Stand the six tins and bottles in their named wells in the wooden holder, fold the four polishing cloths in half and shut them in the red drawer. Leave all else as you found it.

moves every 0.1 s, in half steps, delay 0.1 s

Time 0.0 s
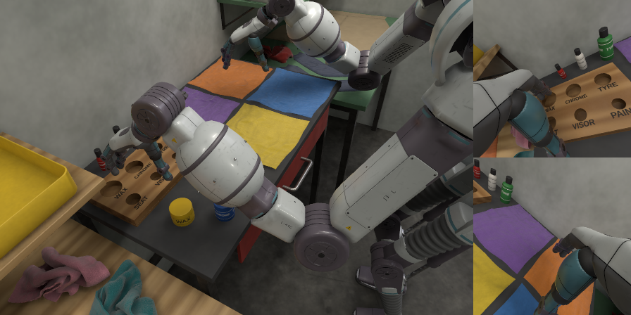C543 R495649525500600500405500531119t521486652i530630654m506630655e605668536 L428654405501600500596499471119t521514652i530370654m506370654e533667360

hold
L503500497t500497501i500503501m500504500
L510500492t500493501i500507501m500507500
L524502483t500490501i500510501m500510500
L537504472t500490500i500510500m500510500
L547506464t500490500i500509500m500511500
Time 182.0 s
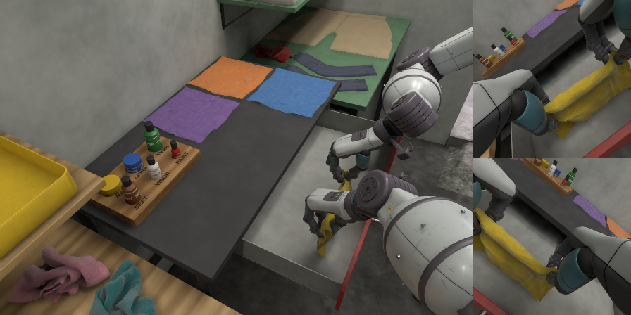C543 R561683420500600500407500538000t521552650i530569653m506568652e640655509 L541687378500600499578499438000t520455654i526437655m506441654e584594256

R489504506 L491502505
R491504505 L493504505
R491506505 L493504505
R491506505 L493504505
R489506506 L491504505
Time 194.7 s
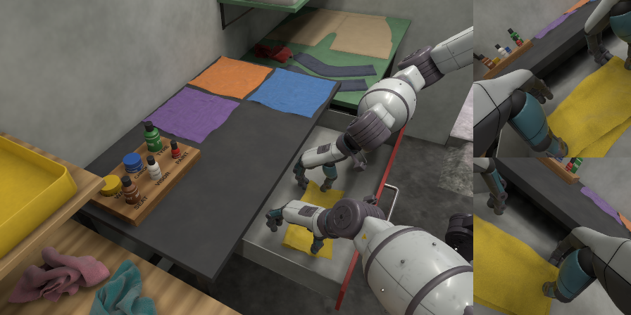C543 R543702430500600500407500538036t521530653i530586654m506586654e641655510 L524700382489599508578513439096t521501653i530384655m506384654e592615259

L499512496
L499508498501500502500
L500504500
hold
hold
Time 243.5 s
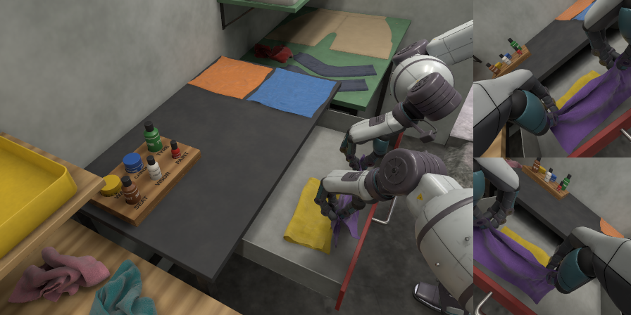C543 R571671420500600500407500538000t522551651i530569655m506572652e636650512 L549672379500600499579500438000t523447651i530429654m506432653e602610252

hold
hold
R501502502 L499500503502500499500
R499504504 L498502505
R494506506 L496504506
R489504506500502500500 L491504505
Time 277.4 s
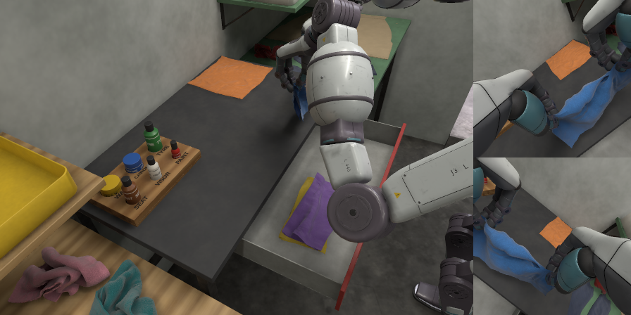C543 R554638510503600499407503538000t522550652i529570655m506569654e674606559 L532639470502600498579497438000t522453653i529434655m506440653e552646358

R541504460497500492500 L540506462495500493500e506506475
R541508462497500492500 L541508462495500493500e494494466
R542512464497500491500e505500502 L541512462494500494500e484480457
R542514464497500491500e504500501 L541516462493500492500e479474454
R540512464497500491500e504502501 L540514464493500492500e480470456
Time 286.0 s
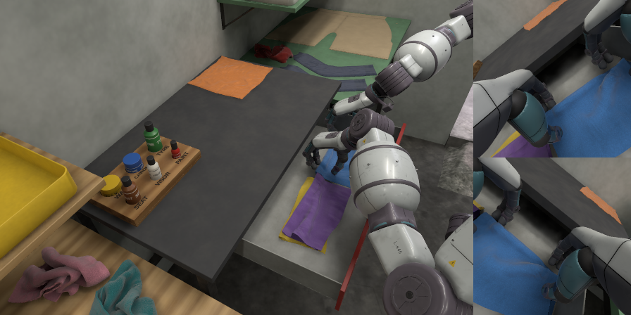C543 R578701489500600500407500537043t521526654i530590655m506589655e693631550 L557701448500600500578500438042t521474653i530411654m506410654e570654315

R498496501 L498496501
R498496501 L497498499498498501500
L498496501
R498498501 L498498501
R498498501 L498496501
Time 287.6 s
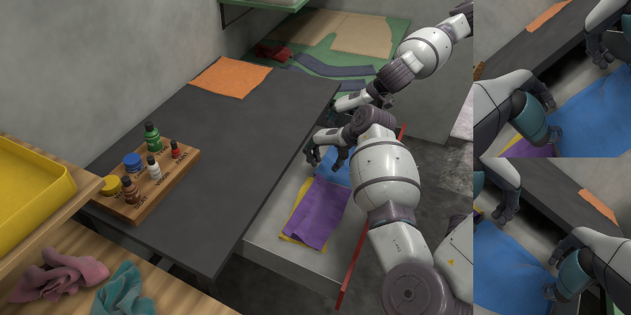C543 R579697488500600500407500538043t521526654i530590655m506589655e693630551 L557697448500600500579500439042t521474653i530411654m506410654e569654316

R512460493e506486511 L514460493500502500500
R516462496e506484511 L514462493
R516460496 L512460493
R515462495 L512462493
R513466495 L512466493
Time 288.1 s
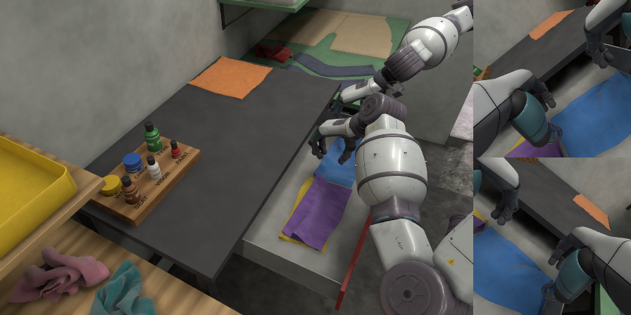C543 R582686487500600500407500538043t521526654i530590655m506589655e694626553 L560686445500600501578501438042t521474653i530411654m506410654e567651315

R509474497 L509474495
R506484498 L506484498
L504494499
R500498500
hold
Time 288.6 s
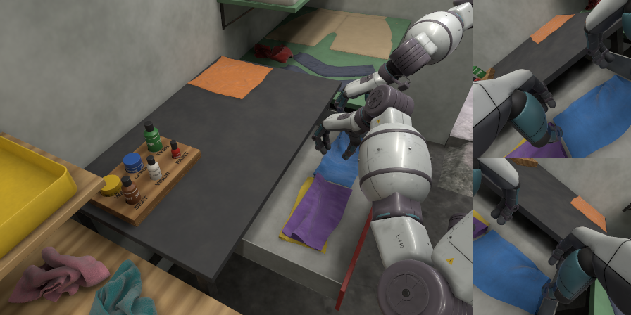C543 R584682486500600500407500538043t521526654i530590655m506589655e695625554 L562682445500600500578500438042t521474653i530411654m506410654e567651315

hold
R500498500t500498500i500502500m500503500 L501496502t500504500i500496500m500496500
R501496502t500494500i500506500m500506500 L501492502t500507500i500492500m500493500e491494505
R501494502t500491500i500509500m500509500 L501488502t500510500i500490500m500490500
R501492502t500489500i500510500m500510500 L500484500t500511500i500489500m500489500
R501488502t500489500i500511500m500511500 L501478502t500510500i500490500m500490500
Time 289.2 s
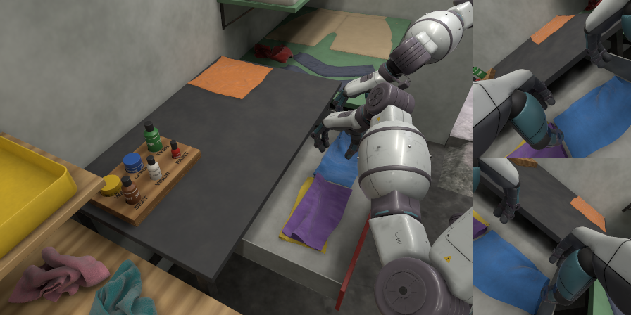C543 R584680486500600500407500538061t521518654i530599655m506599655e695624554 L562680445500600500578500438063t521483653i530400655m506400654e565650316

R501486502 L501474502
R501484502 L501468504
R501482502 L499462504
R501476504e499482509 L501454508
R501472504 L497450510
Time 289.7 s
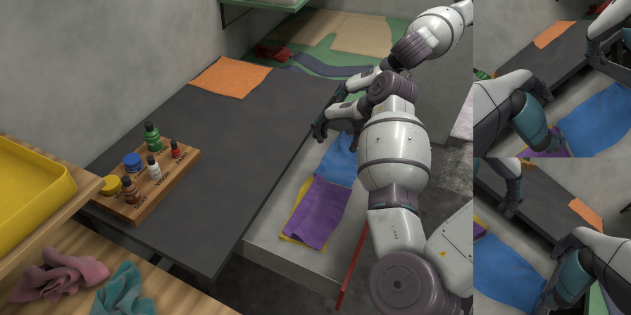C543 R584676487500600500407500538075t521510654i530606655m506606655e695622555 L562671446500600501579500438075t521490653i530394655m505394654e563649320

R502466506 L488458519497500499500
R502468506 L473470531
R499464509 L459480545e475492547
R500464511 L449486553e475490547
R495468515 L446490558e478492551
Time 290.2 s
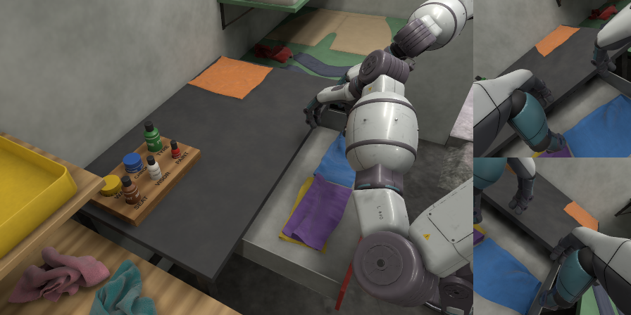C543 R584667489500600500407500538075t521510654i530606655m506606655e695617557 L554664455500600499579499438076t521490653i530394655m506394654e557647331

R490476520 L446492558e482494551
R484480527 L444490558e482494551
R480484533 L442492557e482492549
R478488533 L444492558e484490550
R477490536 L444490558503500501500e486488550
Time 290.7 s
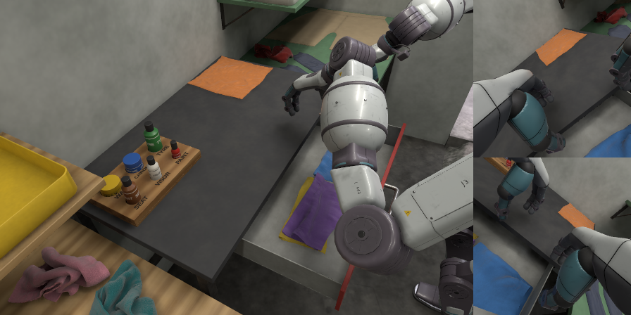C543 R580662496500600500407500538075t521510654i530606655m506606655e695613559 L540662470501600499578499438076t521490653i530394655m506394654e552645345

R479488535 L444490558e486486550
R479490535 L446492558e487486552
R478490533 L444492556e487486552
R476490534 L444494556e489486551
R476492534 L441498555e490484550
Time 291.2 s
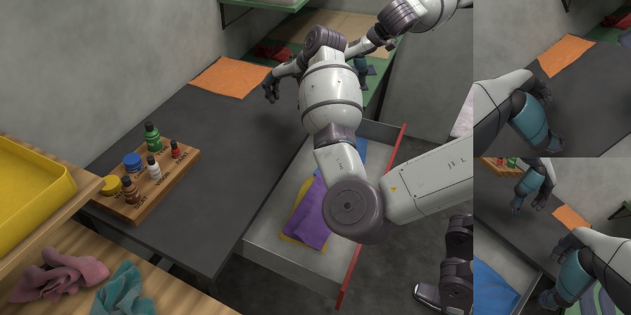C543 R575659504500600500407500538075t521510654i530606655m506606655e695610560 L525659484501600499578499438076t521490653i530394655m506394654e548641358

R474494535 L443502555e492484550
R474498533 L441504555e492484550
R473502531 L441506555e493484551
R471500532 L441504555e496480553
R471500532 L441504555e496478553
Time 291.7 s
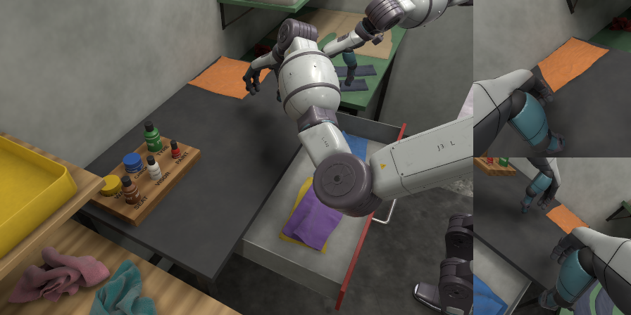C543 R568659513500600500407500538075t521510654i530606655m506606655e693609561 L510660499501600499578499438076t521490653i530394655m506394654e546636372

R471498532 L441504553
R473502531 L441504553
R472500534 L441504555
R473500531 L441504555
R472500529 L441506555
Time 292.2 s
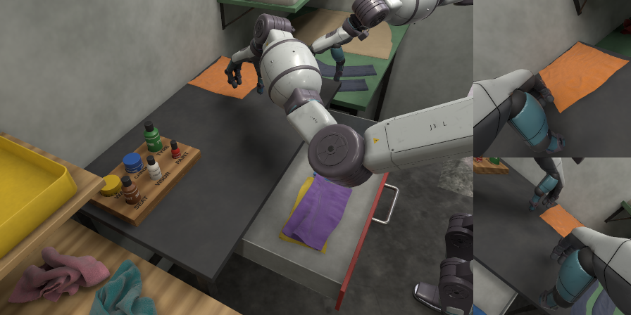C543 R560659521500600500407500538075t521510654i530606655m506606655e690609561 L495661513501600499578499438076t521490653i530394655m506394654e545629388

R470500530e485494501 L441502553
R468500529 L442504553
R469498526 L442504553501498502500
R472502523 L446506551
R472500523 L449506548
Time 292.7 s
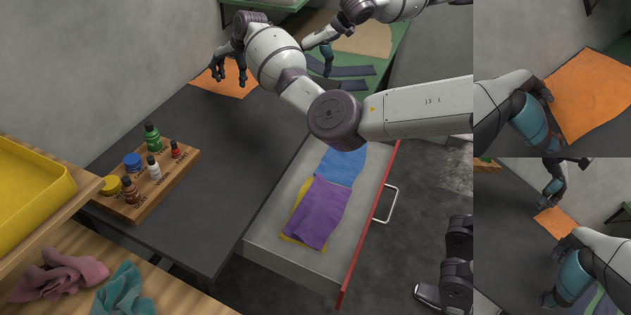C543 R553659528500600500407500538075t521510654i530606655m506606655e686608560 L481662525502600499579498438076t521490653i530394655m506393654e547621403

R474500522 L455510542503500501500
R475500520 L462514535
R478500516 L469522526e514464546
R483498512 L477526519e512466538
R487500511 L482526515e512472532
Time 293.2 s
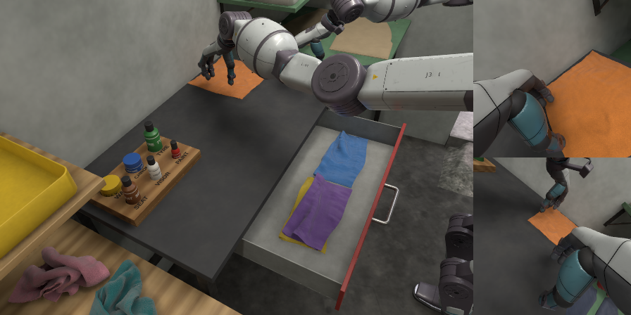C543 R547659533500600500407500538075t521510654i530606655m506606655e681609560 L472666534502600499579498438076t521490653i530394655m506393654e551609420

R488500509 L485522512e513476529
R492502507 L489518510e512480528
R494498506 L489514506e510482522
R495500504 L494510506e509484518
R495500504 L494508502e507488514
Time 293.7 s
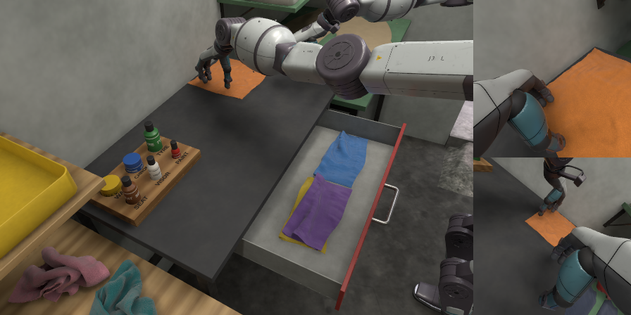C543 R545659535500600500407500538075t521510654i530606655m506606655e679609559 L468671537501600499579499438076t521490653i530394655m506393654e554602428

L498504501e505492509
Le501496502
hold
hold
hold
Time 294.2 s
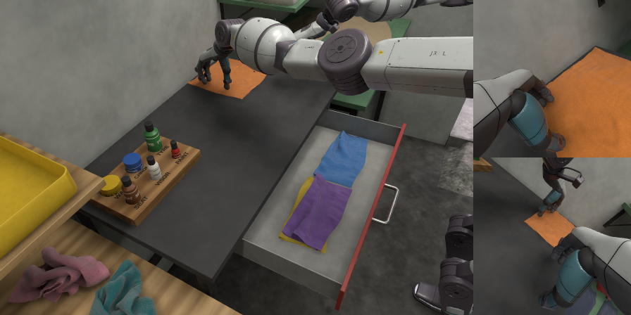C543 R544659535500600500407500538075t521510654i530606655m506606655e679609559 L468671537501600500579499438076t521490653i530394655m506393654e555601430

hold
hold
L499498503
hold
hold
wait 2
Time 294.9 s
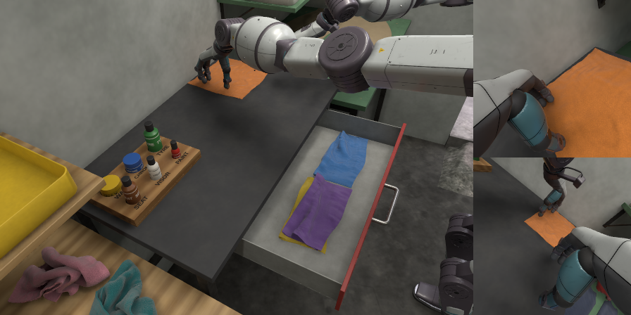C543 R544659535500600500407500538075t521510654i530606655m506606655e679609559 L468671538501600500579499438076t521490653i530394655m506393654e556600431

L499504498
L499508498
L502514499
L502516499
L502518499
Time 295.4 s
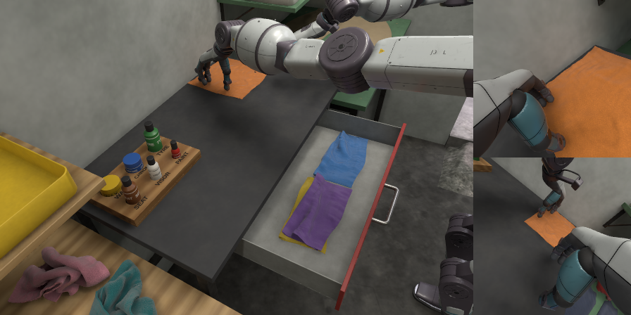C543 R544659535500600500407500538075t521510654i530606655m506606655e679609559 L468674537501600500579499438076t521490653i530394655m506393654e556601431

L499516498501500502500
L500512500
L499512498
L499510498
L500508500t500501501
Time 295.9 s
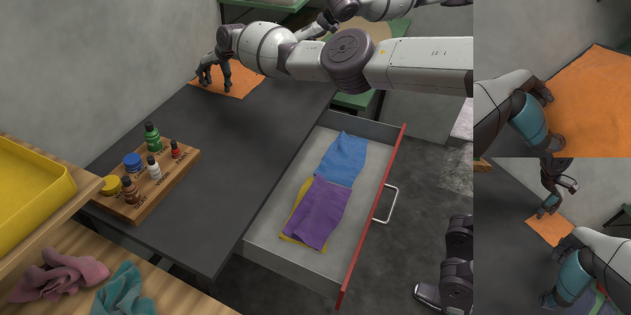C543 R544658535500600500407500538075t521510654i530606655m506606655e679609559 L468675537500600500579500438075t521490653i530394655m506394654e557601431

hold
hold
Lm501500501
hold
hold
Lt500502500
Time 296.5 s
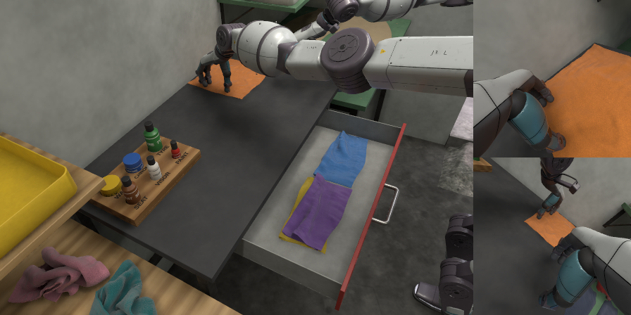C543 R544659535500600500407500538075t521510654i530606655m506606655e679609559 L468675537500600500579500438075t522490654i530394655m506394655e557601431

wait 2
R496500501 L499508496
R492500501 L498508494m500499500
R487500500 L497508491
R485500501 L493508486t499503499e484506478
R481500500 L490508478
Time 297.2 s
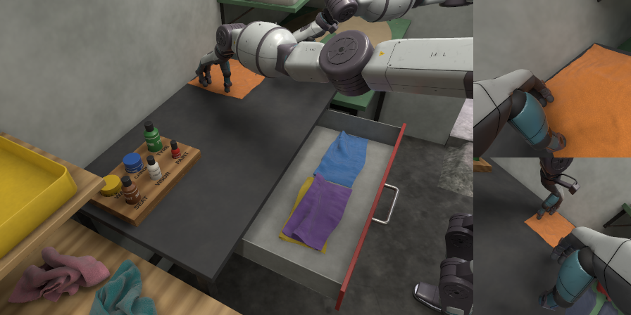C543 R543659535500600500407500538075t521510654i530606655m506606655e678609559 L468675537500600500579500438075t523489654i530394655m506394655e556602430

R475500501 L486508473t497503499m499500500
R467502501 L484508467
R458502502e466498493 L483506466
R454502502 L483506464t498500500
R450500503 L480506463
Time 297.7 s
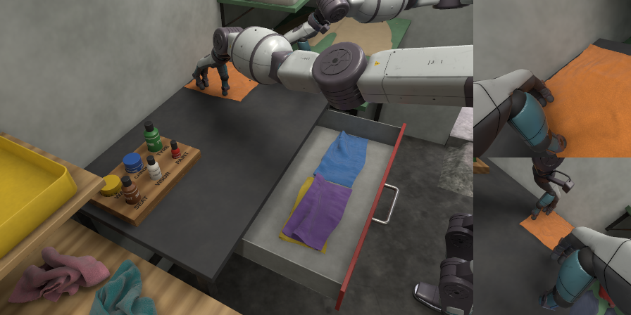C543 R535659536500600500407500538075t521510654i530606655m506606655e669609557 L465675530500600500579500438078t522492653i530394655m506393654e549606419

R450502503501500502500 L481506464t498500500
R446500504 L480506463m499501500
R447504506 L483506464t497499501
R447504506 L483506464
R448506508 L483506464
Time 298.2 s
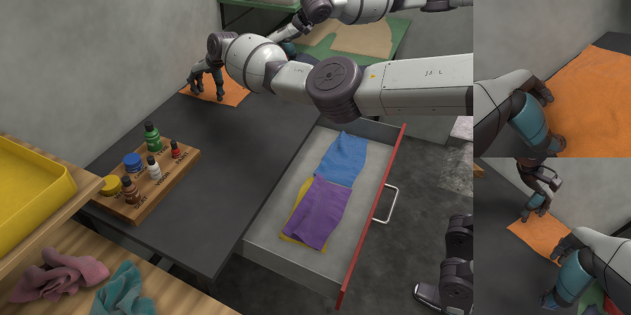C543 R522659537500600500407500538075t521510654i530606655m506606655e657611553 L461675522500600500579500438077t522491653i530394655m505394654e545608411

R448504510e456496484 L480506463
R448506510e455494482 L481506464t498501500i500501500
R446504511e455494480 L480506463t499498500i500503500m501502500
R448506508e454498478 L483506464t499494500i500505500m501503500
R448506508 L483506466
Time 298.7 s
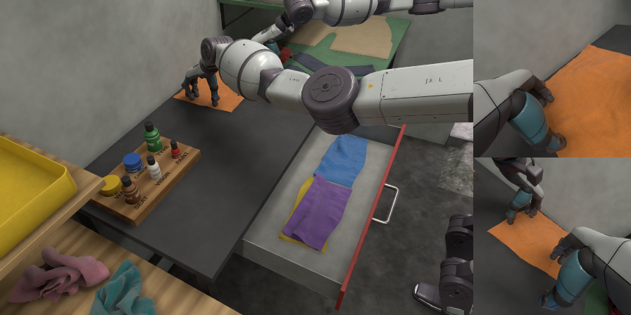C543 R510660539500600500407500538075t521510654i530606655m506606655e648610549 L457675514500600500579499438075t522490654i530395655m505394654e543609404

R446504511 L484508467t498496499i500503500m500502500
R446504511 L485508471i500502500m500503500
R448504510 L487508477498500501500i500502500
R448506508 L489506483i500502500m500503500
R446504511 L493506486m499503500
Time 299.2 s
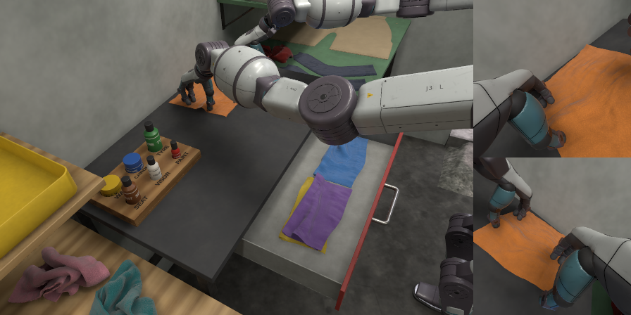C543 R495661542500600499407500538075t521510654i530606655m506606655e633609540 L454675507500600500579499438065t524484653i530400655m506398654e540611398

R448506510 L494506489
R450508509 L497506492t498500500i500501500
R455512510e455488469 Lm500502500
R462518512
R468520512
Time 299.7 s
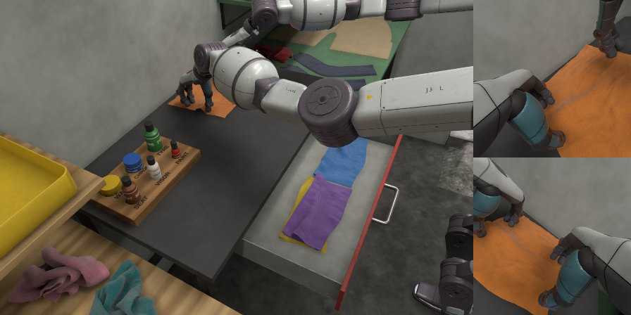C543 R483663544500600500407500538075t521510654i530606655m506606655e621606532 L453675506500600499579499438063t523484653i530401655m506400654e540611397

R476524509
R479518507
R486514507
R489512504
R491510503
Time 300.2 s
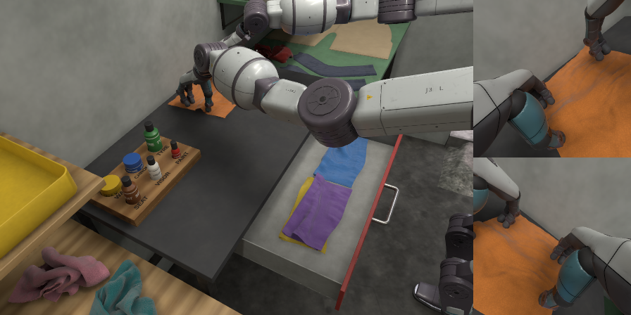C543 R477668546500600500407500538075t521510654i530606655m506606655e616607527 L453675506500600499579499438063t523484653i530401655m506400654e540611397

R495506504
R496502501
hold
hold
hold
R498502501
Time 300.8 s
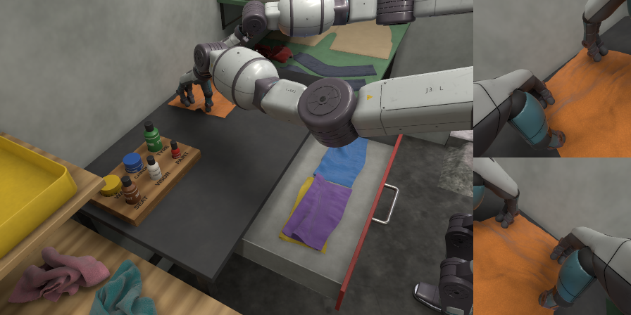C543 R476669547499600500407499538075t521510654i530606655m506606655e614607525 L453675506500600499579499438063t523484653i530401655m506400654e540611397

R497506503
R492510507500498500500
R487514511500494500500
R481514513502492499500
R484520514
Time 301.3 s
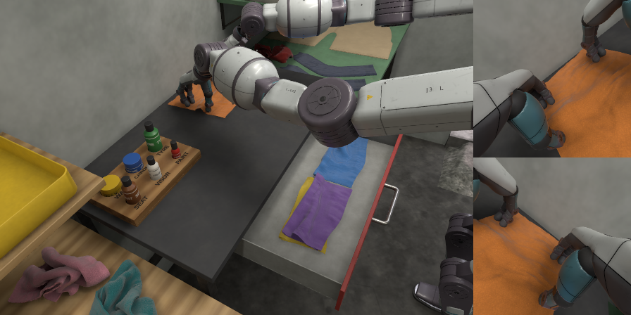C543 R474671549500600500406500535075t521510654i530606655m506606655e611606522 L453675506500600499579499438063t523484653i530401655m506400654e540611397

R486522509500498500500
R494524506500498500500
R498522505
R499520504m500503501
R499516503
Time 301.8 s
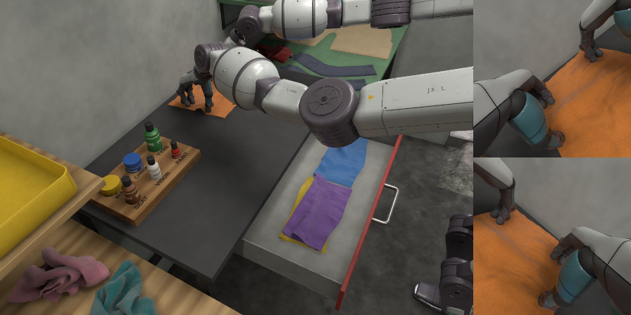C543 R472673550500600500406500533076t521509653i530606655m506604654e607605517 L453675505500600499579500438062t522484653i530401655m506400654e540611397

R499514503m500504501
R499512503m500505501
hold
Rt500502499m500506501
R499510503
Rm500507501
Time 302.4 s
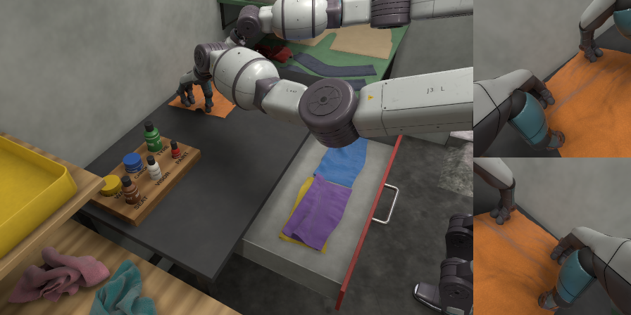C543 R472673550499600501406499533075t522509653i530606655m506604654e607606517 L453675506500600499579499438062t522484653i530402655m506401654e540611397

Rt500502500m500507502
Rm500508502
hold
Rm500509502
Rt499502501
Rm500510501
Rt500504501i500498500m500502501 Lt499498500i500502500m500502500
Rt500507500i500495500m500495500 L496508501t500491500i500506500m500504500
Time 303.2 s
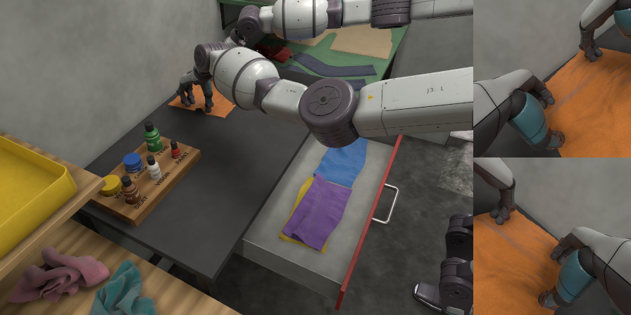C543 R472673550499600501406499533075t522510653i530606655m506606655e608606518 L453675506500600499579499438062t522484653i530402655m506401654e540611397

Rt500510500i500491500m500490500 L496510501t500482498i500511499m500507499
Rt500511500i500490500m500488500 Lt501475496i500515497m500510498
R501512502t500510500i500495500m500501500 L497512499t501476496i500514497m500510498
Rt500503500i500496500 Lt501487498i500509499m500508499
Rt500499500i500499500m500498500 Lt500500501i500502501
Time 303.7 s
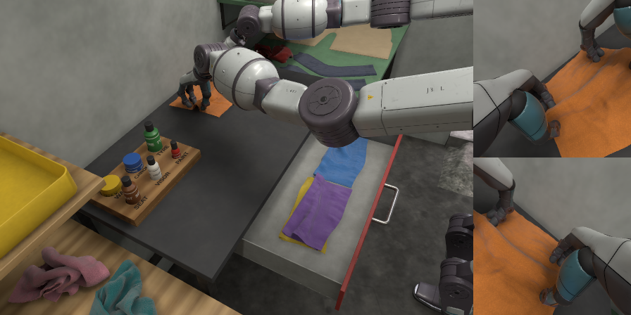C543 R472673550500600500406500533062t521516654i530596655m506601654e607605517 L453675506500600499579500438024t523459650i530420652m506410653e540611397

Rt500507499i500493499m500494499 Lt499505502m500506501
Rt501517498i500488498m500491499 L500510500t499506502i500498501
Rt502524496i500484497m500489498 L500512500t499505501
Rt502525496i500487498m500491499 Lt500504501m500505500
Rt501517497i500492499m500493499 Lt500504501i500499501
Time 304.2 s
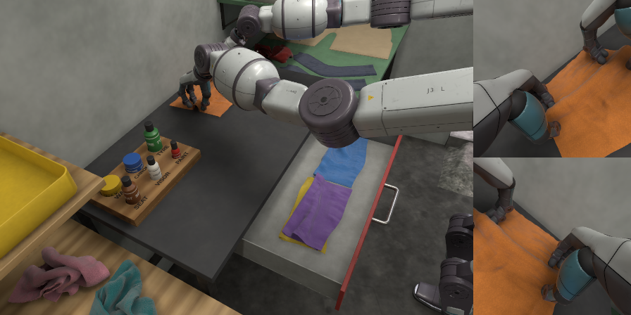C543 R472673551500600500406500533031t523534651i530580652m506590653e607605517 L453675506499600500579500438029t522464652i530419653m506412654e540611397

Rt500504500i500497501m500494501 Lt500504501i500498501m500504500
R500508500t499496502i500500501 Lt500504501
R502510499t499494502i500501501m500496501 L501512497
Ri500501501m500496500
R502514499t499495501m500495500
L501510497t500504501
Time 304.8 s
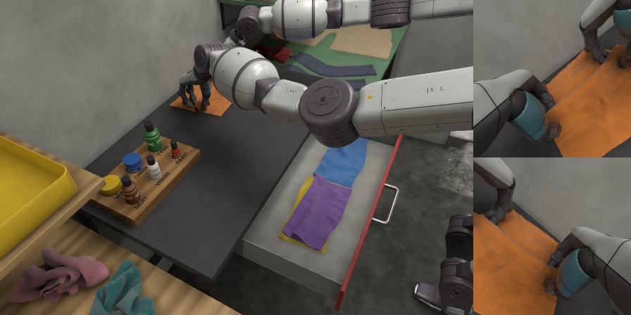C543 R472673551499600501406499533025t522537651i530577653m506587654e607605517 L452675506499600500579500438030t522466652i530418654m506413654e540611397

Rt499495501i500501501m500496500
Rt499495501
Rt499495501
hold
Rt499495501
Rt500497501 Lt500501500m500504500
R504514501t500502500i500498499m500494499 L499512498t500494499i500504499m500506499
Rt500507499i500494499m500493499 Lt501486497i500510498m500509498
